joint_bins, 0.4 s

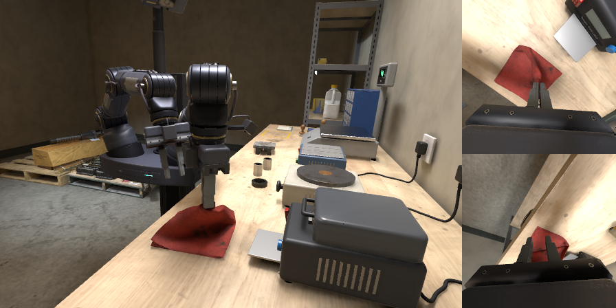R joints -55 78 -2 30 -10 66 16, 481 354 94, 23 30 -93, -64 76 9, 25. L joints 24 50 7 32 -24 90 -73, 591 491 91, 0 0 -100, 78 62 0, 2. Torso joints 496. Camera 1036 672 321, -92 -28 -27, -30 95 3

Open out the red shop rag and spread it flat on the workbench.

128 130 128 127 128 121 127 59 128 136 129 110 127 137 112 0 128
